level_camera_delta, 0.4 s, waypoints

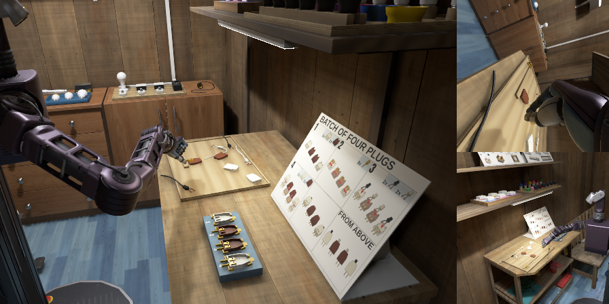R -163 511 1035, 50 83 24, -22 -15 96, 0, tips 12 35 105, 14 45 106, 6 37 59, -8 34 52, -18 33 47. Base. Camera 587, -1 42 91, 100 2 0

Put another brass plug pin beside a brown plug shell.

R540500381500501500500t502505498i501495498m500500500r500500500l500500501 B500500500
